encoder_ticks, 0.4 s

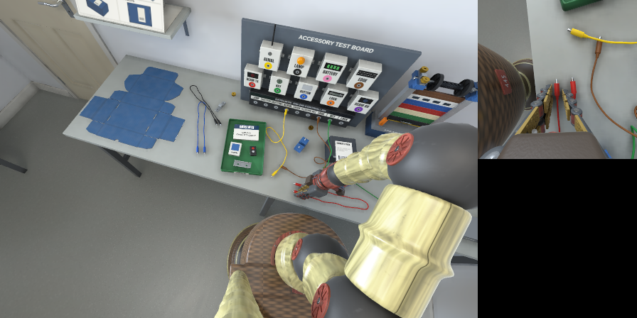R joints 25 -20 75 108 32 22 -128, 308 -71 24, 5 19 -98, 95 -30 -1, 22. Torso joints 195. Base. Camera 34 194 914, 43 2 -90, 5 -100 0
2336,1817,2906,3276,2407,2295,596,22,195,0,0,2048

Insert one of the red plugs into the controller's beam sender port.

2337,1813,2918,3271,2419,2292,582,0,194,0,0,2048
